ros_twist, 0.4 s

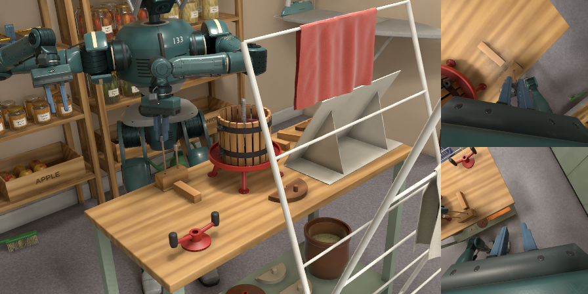R 342 -348 281, 40 7 -91, 18 -98 0, 26. L 417 -66 175, 11 -9 -99, -59 -81 1, 13. Base. Camera 1794 -238 768, -88 23 -42, 27 96 -5

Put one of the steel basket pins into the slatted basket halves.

right_twist: {linear: {x: 0.000, y: 0.000, z: 0.000}, angular: {x: 0.00, y: 0.00, z: 0.00}}
right_gripper: {position: 0.026}
left_twist: {linear: {x: 0.026, y: 0.064, z: 0.184}, angular: {x: 0.00, y: 0.00, z: -0.34}}
left_gripper: {position: 0.000}
cmd_vel: {linear: {x: 0.000, y: 0.000}, angular: {z: 0.000}}
